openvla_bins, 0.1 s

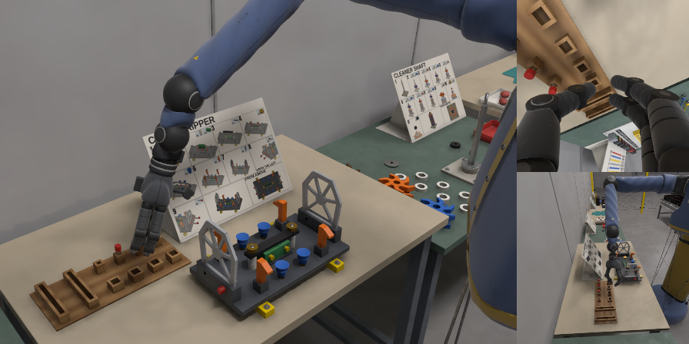R -269 163 1282, -30 92 23, 21 30 -93, 20, tips 0 -22 177, 15 21 178, -15 20 178. Base. Camera 919, 1 -86 -50

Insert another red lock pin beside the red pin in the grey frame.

115 118 138 113 118 146 33 128 128 128 128 128 128 128 128 128 128 128 128
